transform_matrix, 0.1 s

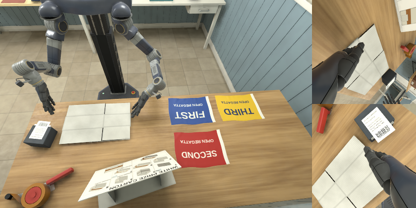R 546 -156 996, 16 84 -51, 40 -53 -75, 28, tips 55 104 74, 27 141 101, 4 153 102, -18 145 97, -40 123 86. L 546 232 942, 23 -97 11, -37 2 93, 28, tips 55 -104 74, 27 -140 101, 4 -154 102, -17 -145 97, -39 -122 87. Base. Camera 1059 351 1745, -54 6 -84, 6 100 3
right matrix: 0.903 0.400 0.158 0.546 0.087 -0.530 0.843 -0.156 0.421 -0.748 -0.513 0.996; gripper: 0.028; thumb: 0.055 0.104 0.074; index: 0.027 0.141 0.101; middle: 0.004 0.153 0.102; ring: -0.018 0.145 0.097; little: -0.040 0.123 0.086
left matrix: 0.899 -0.374 0.227 0.546 0.251 0.016 -0.968 0.232 0.358 0.927 0.108 0.942; gripper: 0.028; thumb: 0.055 -0.104 0.074; index: 0.027 -0.140 0.101; middle: 0.004 -0.154 0.102; ring: -0.017 -0.145 0.097; little: -0.039 -0.122 0.087
base: 0.000 0.000 0.000

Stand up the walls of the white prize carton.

right matrix: 0.904 0.391 0.171 0.549 0.066 -0.524 0.849 -0.155 0.422 -0.757 -0.499 0.969; thumb: 0.056 0.104 0.074; index: 0.026 0.143 0.097; little: -0.041 0.125 0.083
left matrix: 0.899 -0.373 0.227 0.546 0.251 0.015 -0.968 0.232 0.358 0.928 0.107 0.939; index: 0.027 -0.143 0.097; ring: -0.017 -0.144 0.098; little: -0.040 -0.124 0.084
